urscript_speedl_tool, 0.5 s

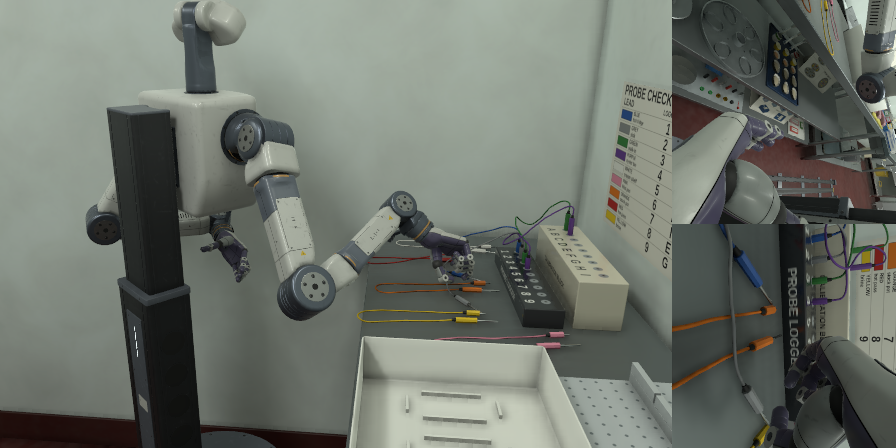R 289 542 1231, 30 77 -57, 89 0 46, 11, tips 18 29 106, 18 66 108, 6 43 74, -10 40 66, -21 39 59. L -299 576 1449, -24 4 -97, -87 -46 20, 96, tips 15 12 123, 21 -106 124, 4 -106 125, -13 -107 122, -28 -104 102. Base. Camera 591, 0 31 95, 100 -1 0

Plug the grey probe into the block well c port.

speedl(in_tool([0.004, 0.000, 0.029, 0.02, -0.01, 0.01]), a=5) # right
rq_move(227) # right
set_thumb([0.000, 0.000, 0.000]) # right
set_index([0.000, 0.000, 0.000]) # right
set_middle([0.000, 0.000, 0.000]) # right
set_ring([0.000, 0.000, 0.000]) # right
set_little([0.000, 0.000, 0.000]) # right
speedl(in_tool([0.000, 0.000, 0.000, 0.00, 0.00, 0.00]), a=5) # left
rq_move(0) # left
set_thumb([0.000, 0.000, 0.000]) # left
set_index([0.000, 0.000, 0.000]) # left
set_middle([0.000, 0.000, 0.000]) # left
set_ring([0.000, 0.000, 0.000]) # left
set_little([0.000, 0.000, 0.000]) # left
set_base([0.000, 0.000, 0.000])
